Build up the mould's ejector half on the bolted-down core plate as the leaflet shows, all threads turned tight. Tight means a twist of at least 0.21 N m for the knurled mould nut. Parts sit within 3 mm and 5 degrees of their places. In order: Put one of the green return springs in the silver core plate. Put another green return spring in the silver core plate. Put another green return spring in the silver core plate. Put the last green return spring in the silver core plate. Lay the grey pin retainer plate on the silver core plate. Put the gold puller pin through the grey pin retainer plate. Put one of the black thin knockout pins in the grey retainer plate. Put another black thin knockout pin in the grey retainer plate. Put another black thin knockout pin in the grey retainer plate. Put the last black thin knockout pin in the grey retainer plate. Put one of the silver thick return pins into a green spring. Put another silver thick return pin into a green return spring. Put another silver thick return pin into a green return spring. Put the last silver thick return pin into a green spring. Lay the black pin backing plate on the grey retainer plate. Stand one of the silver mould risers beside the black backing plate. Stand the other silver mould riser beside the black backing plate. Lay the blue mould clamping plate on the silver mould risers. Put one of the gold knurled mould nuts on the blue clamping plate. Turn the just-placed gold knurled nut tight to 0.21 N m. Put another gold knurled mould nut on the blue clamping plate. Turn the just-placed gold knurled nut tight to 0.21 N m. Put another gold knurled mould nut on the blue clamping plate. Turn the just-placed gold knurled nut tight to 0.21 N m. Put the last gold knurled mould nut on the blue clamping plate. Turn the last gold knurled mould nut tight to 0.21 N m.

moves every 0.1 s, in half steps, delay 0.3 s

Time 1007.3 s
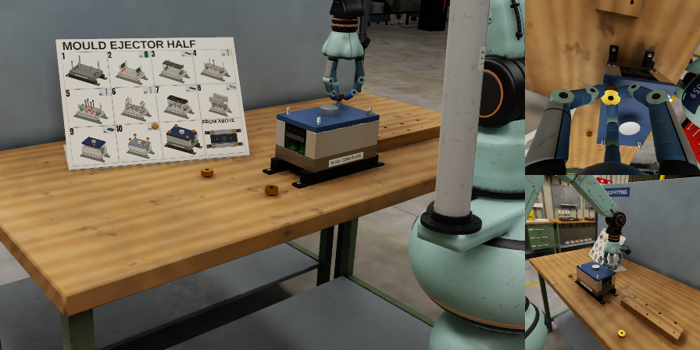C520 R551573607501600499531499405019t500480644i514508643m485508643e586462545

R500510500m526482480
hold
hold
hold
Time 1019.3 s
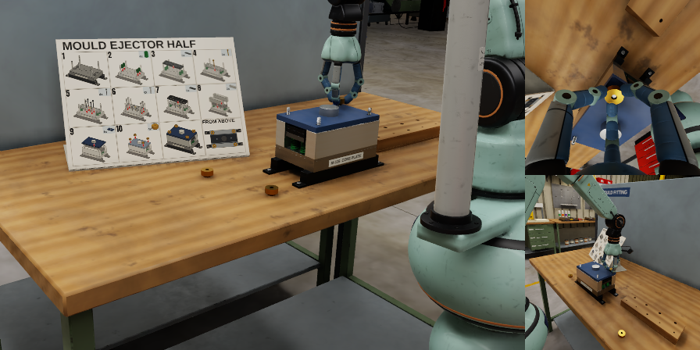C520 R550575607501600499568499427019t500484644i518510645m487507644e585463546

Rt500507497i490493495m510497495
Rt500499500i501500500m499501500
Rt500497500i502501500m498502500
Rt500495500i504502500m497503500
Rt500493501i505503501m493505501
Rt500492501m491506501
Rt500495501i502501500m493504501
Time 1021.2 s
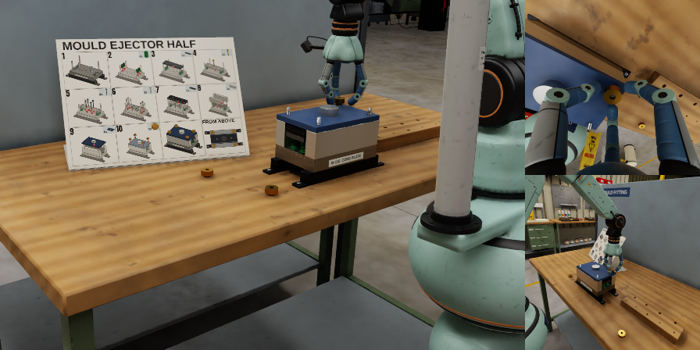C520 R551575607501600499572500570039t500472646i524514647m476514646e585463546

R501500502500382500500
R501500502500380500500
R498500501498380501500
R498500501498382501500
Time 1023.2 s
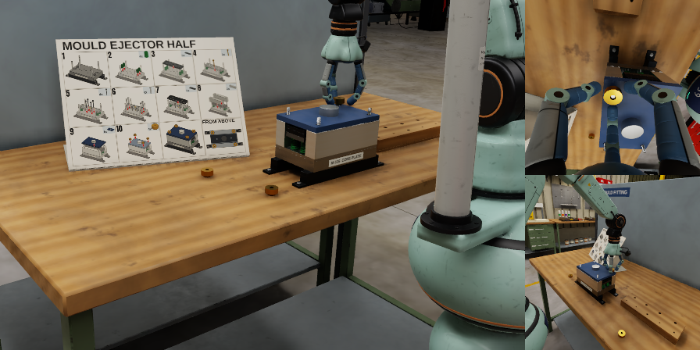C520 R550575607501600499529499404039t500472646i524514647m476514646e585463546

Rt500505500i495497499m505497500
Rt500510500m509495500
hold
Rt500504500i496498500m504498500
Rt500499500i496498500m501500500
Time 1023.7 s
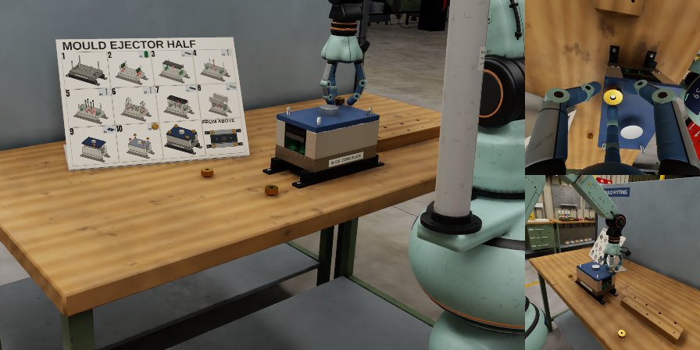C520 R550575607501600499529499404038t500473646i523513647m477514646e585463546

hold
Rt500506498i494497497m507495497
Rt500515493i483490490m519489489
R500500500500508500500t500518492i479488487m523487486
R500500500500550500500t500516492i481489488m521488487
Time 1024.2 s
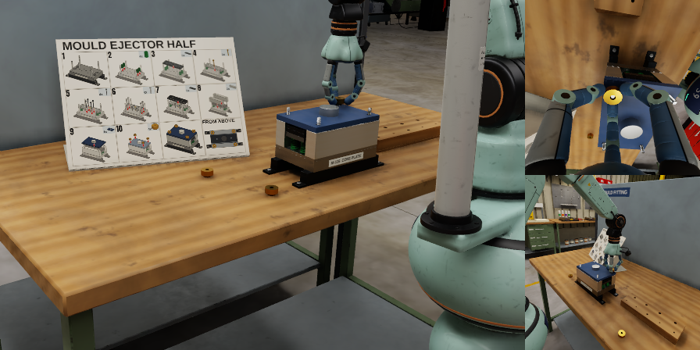C520 R550575607501600499529499404025t500479646i518510647m483510647e585463546

R501498502500596500500i481489489m519487488
R501498502500614500500t500516492i480489488m519486487
R501498502502616499500t500518491i478488486m522485485
R501498502502618499500t500520490i476486485m524484484
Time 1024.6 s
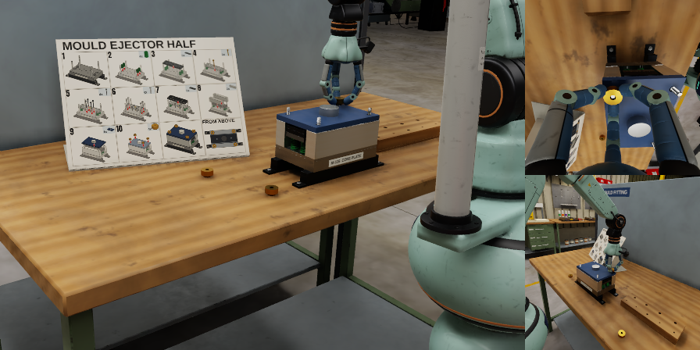C520 R550575607501600499503499400021t500482646i517510646m486510646e585463546

R500498500500618500500i476486484m524484483
R500498500500616500500t500519490i476486485m523484484
R500500500500620500500i477487486
R502498499500618500500m522484485
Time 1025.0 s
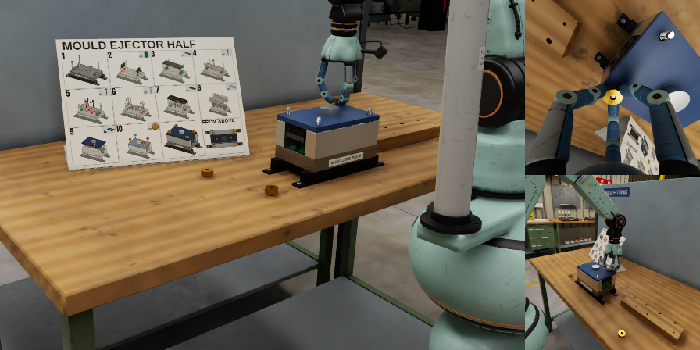C520 R550575607501600499424500435020t500482646i517510645m486510646e585463546

R502498499500616500500
R500500500500620500500t500518490i478488486m521485485
R500498500502618499500
R500498500502618499500t500518491i479488487m521485486
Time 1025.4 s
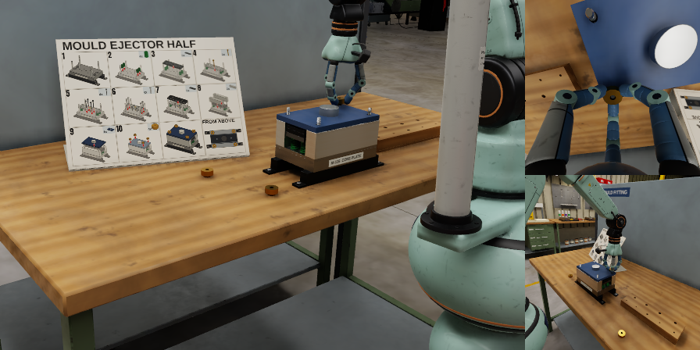C520 R551575607501600499402501518020t500482646i517510645m486510646e585463546

R500500500500618500500
R500498500500618500500
R499498498500616500500
R499500498502620499500
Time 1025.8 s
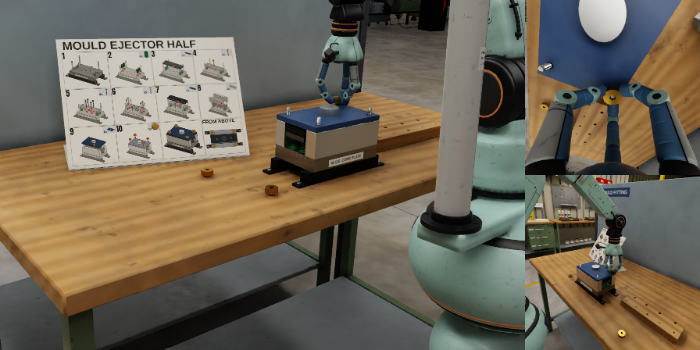C520 R551575607501600499453501588020t500482646i516510645m485509646e585463546

R499500498502618499500
R499498498500618500500
R500498500500618500500
R498500501502618499500
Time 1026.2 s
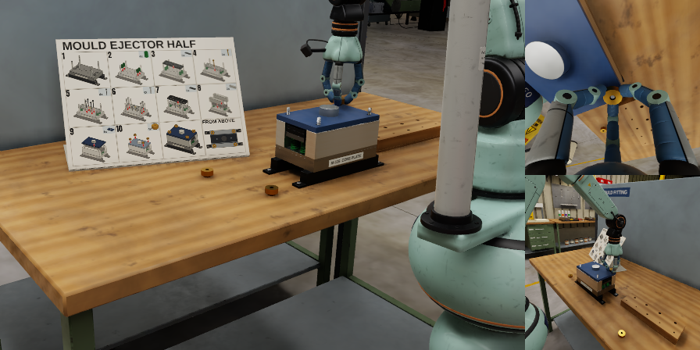C520 R551575607501600499540501592020t500482646i516510645m485509646e585463546

R497500499502618499500i480488488m520485486
R498498501502618499500
R498500501502616499500
R498500501502616499500
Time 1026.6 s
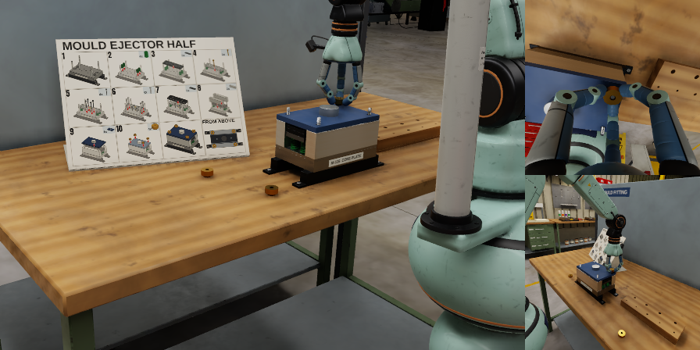C520 R551575607501600499597500526020t500482646i516510645m485510646e585463546

R498498501500612500500
R498500501500570500500
hold
hold
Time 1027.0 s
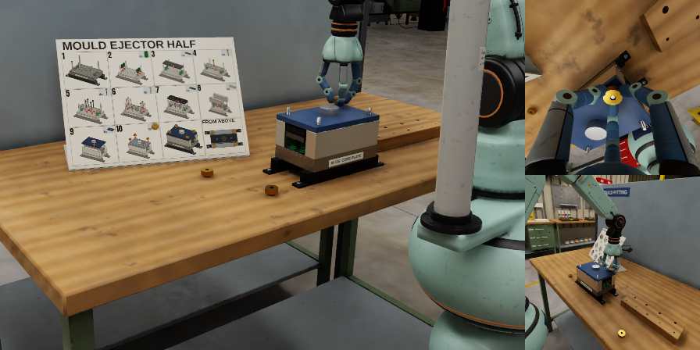C520 R550575607501600499582499442020t500482646i516510645m485509646e585463546

R500498500500500500500i481488488
Rt500513494i485491492m516488491
Rt500505498i495497498m506496497
Rt500499500i501501500m499500500
Rt500497500i503502500m497501500
R500500500t500495500i504502500m496502500
Rt500492500i506503500m492504500
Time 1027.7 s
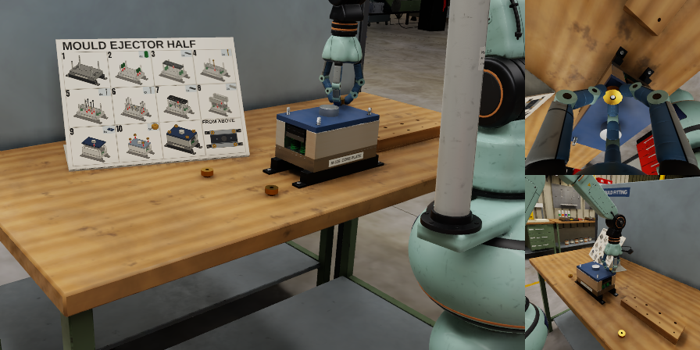C520 R550575607501600499568499427022t500481646i517510646m484510647e585463546

Rt500494500i504502500
Rm496502500
R500500500500492500500
R500500500500450500500
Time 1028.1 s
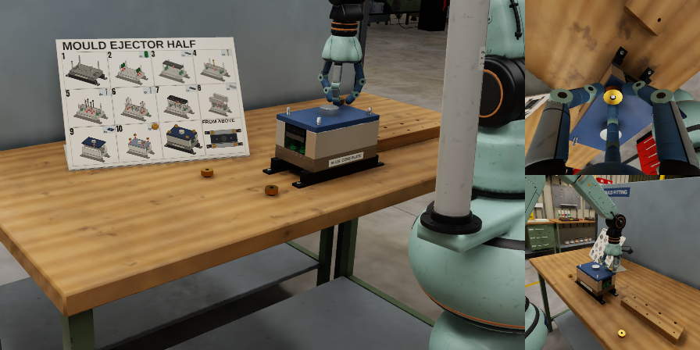C520 R550575607501600499568499427034t500475646i522513646m479513647e585463546

R500500500500406500500i501500501
R501500497500388500500
R502500499500380500500
R502500499498382501500
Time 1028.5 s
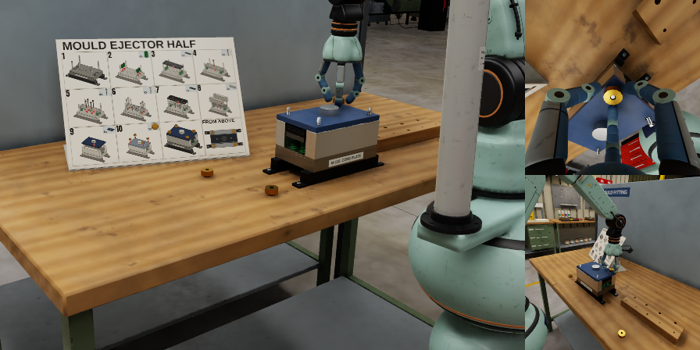C520 R550575607501600499584499446038t500473646i523514646m476514647e585463546

R501500502498382501500
R501500502500384500500
R501500502500382500500
R500500500498380501500
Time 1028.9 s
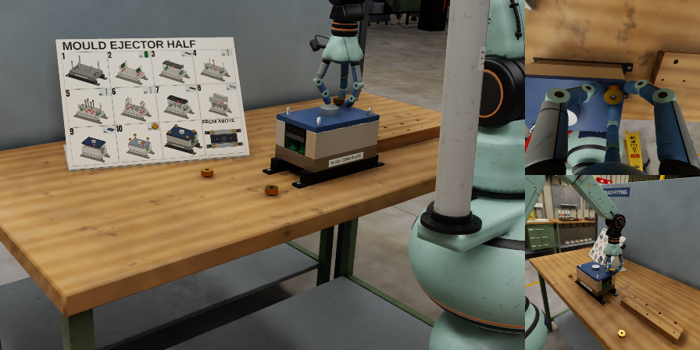C520 R551575607501600499595500532039t500473646i524514647m476514647e585463546

R501500502498382501500
R501500502500382500500
R501500502500384500500
R500500500498384501500
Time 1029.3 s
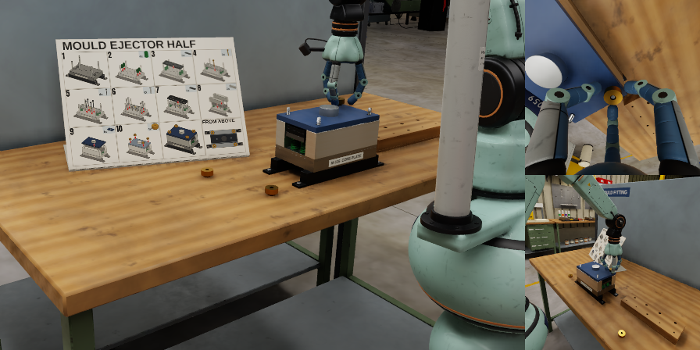C520 R551575607501600499533501594039t500473646i524514647m476514647e585463546

R499500503498382501500
R499500503500380500500
R498500501500382500500
R498500501500382500500
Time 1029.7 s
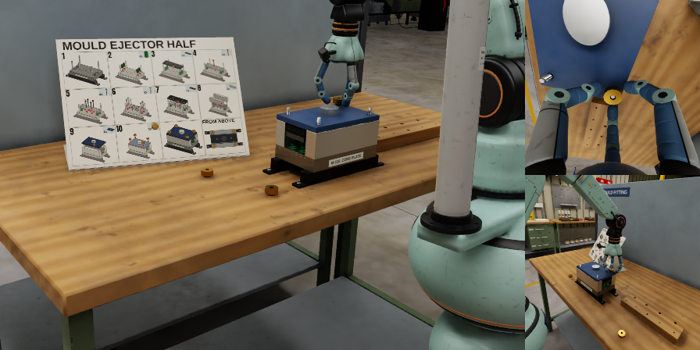C520 R551575607500600499448501586039t500473646i524514647m476514647e585463546

R498500501500384500500
R500500500500384500500
R499500498500380500500
R497500499500382500500
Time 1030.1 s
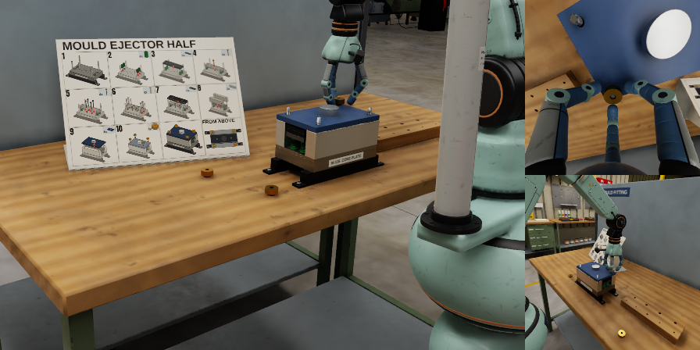C520 R551575608500600499401501512039t500473646i524514647m476514647e585463546

R497500499500382500500
R499500498500380500500
R499500498500382500500
R499500498500382500500
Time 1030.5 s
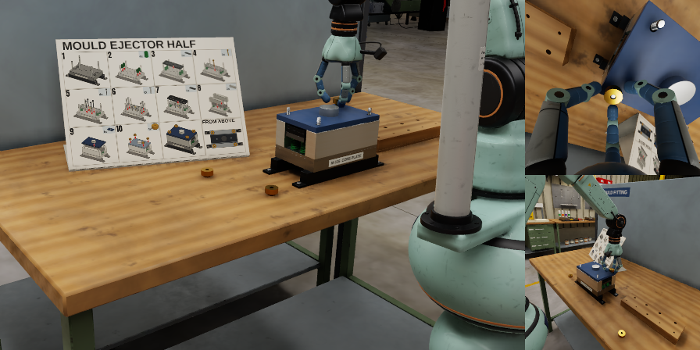C520 R550575608500600499428500430039t500473646i524514647m476514647e585463546

R499500498500388500500
R502500499500432500500
hold
R500500500
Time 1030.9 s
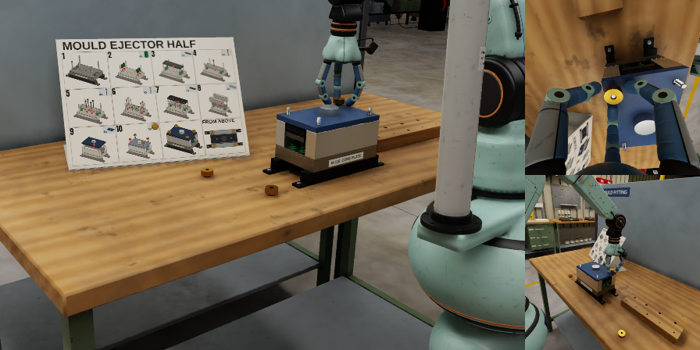C520 R550575607500600499509499400039t500473646i524514647m476514647e585463546

R500500500500500500500
hold
R500500500
Rt500505501i495497500m505497500
Rt500510501m509495500
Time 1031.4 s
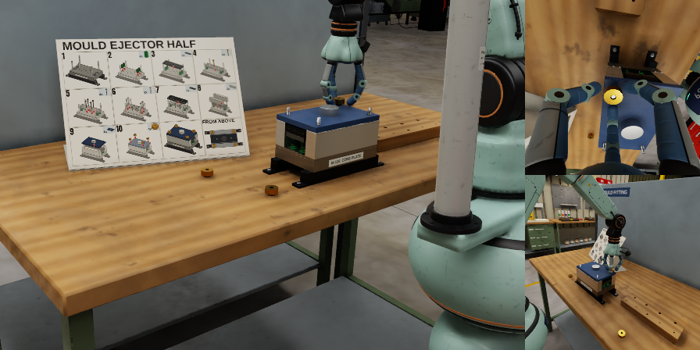C520 R550575607501600499529499404039t500473646i524514647m476514647e585463546

Rt500504500i495497499m504497500
Rt500505500i495497500m505497500
Rt500503499i496498499m503498499
Rt500510496i489494495m511494495
Rt500511495i487493493m512493493
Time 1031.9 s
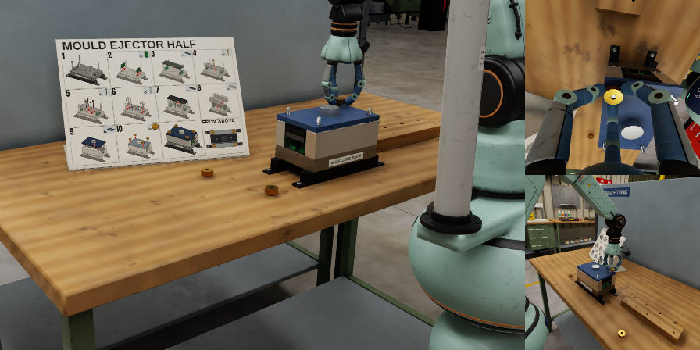C520 R550575607501600499529499404027t500479647i520511647m482511647e585463546

Rt500511495i487492493
R500500500500508500500t500512495i486492492m512493493
R500498500500550500500t500513494i485491492m513492493
R500498500500594500500i485492492
R500500500500612500500i484492491m514491492
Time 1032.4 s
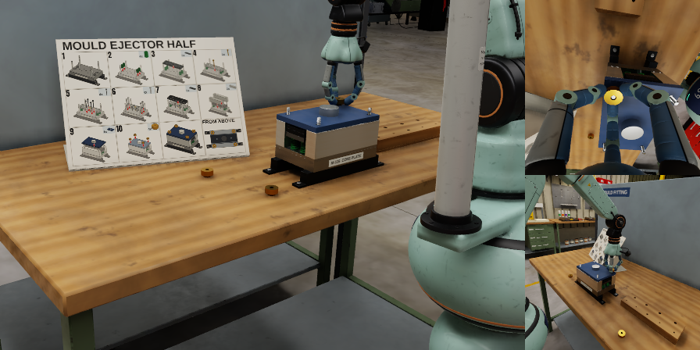C520 R550575607501600499529499404022t500481646i518510646m485509646e585463546

R500498500500620500500t500515493i482491490m516490491
R498498501499620498500t500516491i480490488m518489489
R499498503499620498500t500518491i479489488m519488488
R500498500500618500500
